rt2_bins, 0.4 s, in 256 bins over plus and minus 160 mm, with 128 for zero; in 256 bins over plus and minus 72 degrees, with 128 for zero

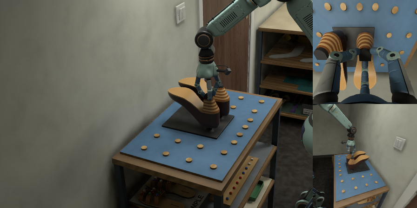R 464 137 196, -5 0 -100, 50 87 -3, 28, tips 0 -21 146, 20 11 146, -18 11 146. Base. Camera -188 1582 1001, 47 -75 -47, -86 -50 -7

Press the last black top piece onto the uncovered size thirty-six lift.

0 128 128 123 128 128 128 233 128 130 127 125 127 126 131 127 127 128 128 128
